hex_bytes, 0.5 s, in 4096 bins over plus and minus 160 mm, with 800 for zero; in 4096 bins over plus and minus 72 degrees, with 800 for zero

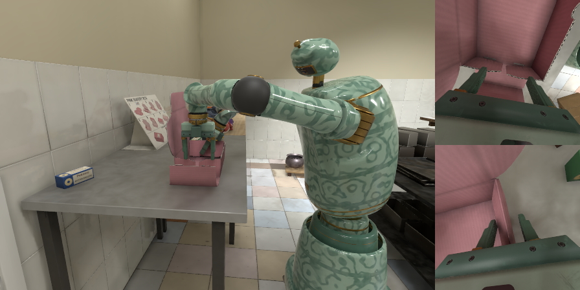R -64 295 1069, -49 87 9, 12 -4 99, 47. L -65 248 820, 1 100 0, 99 -1 -11, 86. Base. Camera 1131, 0 25 97, 100 0 0

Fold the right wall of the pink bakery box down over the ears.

7FD80F80780080080094D80080080080080080036D800800800
